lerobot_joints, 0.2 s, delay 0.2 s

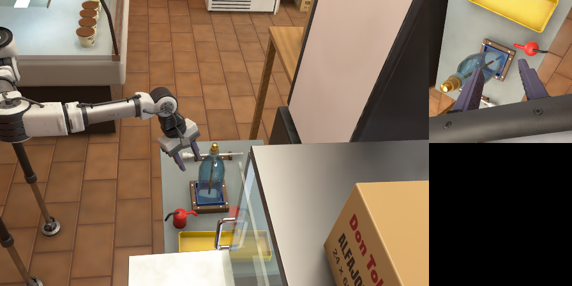R joints 68 103 -92 90 91 -70 -104, 830 -229 299, 35 -8 -93, -75 -62 -23, 48. Torso joints 673. Camera 810 -1041 1196, 8 70 -71, 100 -2 8
{"j1.pos": 68.0, "j2.pos": 103.1, "j3.pos": -92.2, "j4.pos": 90.2, "j5.pos": 90.8, "j6.pos": -70.5, "j7.pos": -103.8, "grip.pos": 44, "t1.pos": 672.6}

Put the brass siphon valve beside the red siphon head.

{"j1.pos": 61.1, "j2.pos": 106.4, "j3.pos": -92.5, "j4.pos": 92.9, "j5.pos": 83.8, "j6.pos": -64.8, "j7.pos": -126.4, "grip.pos": 34, "t1.pos": 671.5}
